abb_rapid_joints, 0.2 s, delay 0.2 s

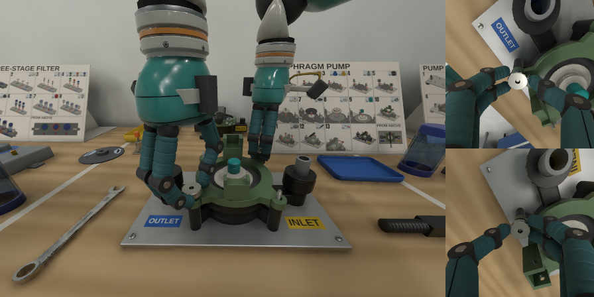R joints 101 45 -89 94 -82 75 89, 476 -80 85, 1 1 -100, -93 37 0, 22, tips 0 -21 145, 12 18 146, -12 19 146. L joints 103 44 -88 115 -85 74 54, 361 40 85, -1 -2 -100, 81 -59 0, 23, tips 0 20 145, 12 -21 147, -12 -19 146. Torso joints 478. Base. Head 0 25. Camera 200 0 215, 91 0 -42, 0 -100 0
T_ROB_R: MoveAbsJ [101.2,45.3,-89.3,93.6,-81.6,75.3,89.3], vmax, fine, tool0;
T_ROB_R: g_MoveTo 22.1;
T_ROB_R: Set_thumb [0.0,-20.8,145.2];
T_ROB_R: Set_index [11.5,18.1,146.0];
T_ROB_R: Set_middle [-11.5,18.6,146.1];
T_ROB_L: MoveAbsJ [102.8,44.5,-88.4,115.2,-85.0,73.7,54.4], vmax, fine, tool0;
T_ROB_L: g_MoveTo 23.2;
T_ROB_L: Set_thumb [0.0,20.3,145.3];
T_ROB_L: Set_index [11.5,-20.7,146.6];
T_ROB_L: Set_middle [-11.5,-19.3,146.1];
Set_torso [478.3];
Set_base [0.0,0.0,0.0];
Set_head [0.0,25.1];

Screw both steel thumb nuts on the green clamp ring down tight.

T_ROB_R: MoveAbsJ [99.3,44.9,-86.6,93.4,-83.3,77.3,36.5], vmax, fine, tool0;
T_ROB_R: g_MoveTo 24.4;
T_ROB_R: Set_thumb [0.0,-21.4,145.2];
T_ROB_R: Set_index [11.5,20.1,146.0];
T_ROB_R: Set_middle [-11.5,19.2,146.0];
T_ROB_L: MoveAbsJ [104.9,44.4,-90.7,115.0,-83.7,72.1,107.3], vmax, fine, tool0;
T_ROB_L: g_MoveTo 25.5;
T_ROB_L: Set_thumb [0.0,21.2,145.2];
T_ROB_L: Set_index [11.5,-21.6,146.6];
T_ROB_L: Set_middle [-11.5,-20.1,145.9];
Set_base [0.0,0.1,0.0];
Set_head [0.1,25.0];
